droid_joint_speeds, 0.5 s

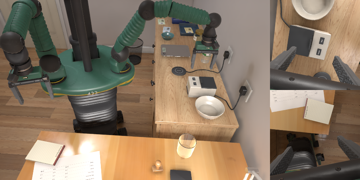R joints 0 -3 -5 100 0 83 -5, 390 -225 259, 0 0 -100, 0 -100 0, 110. L joints 55 24 -10 78 4 78 -84, 283 613 194, 0 1 -100, -32 -95 -1, 92. Torso joints 473. Base. Camera 1094 18 868, -72 19 -67, 25 97 0

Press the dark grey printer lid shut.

[0.00, 0.00, 0.00, 0.00, 0.00, 0.00, 0.00, 0.00, -0.01, -0.04, 0.00, 0.02, -0.01, 0.02, 0.01, 0.00, 0.000, 0.000, 0.000, 0.000]
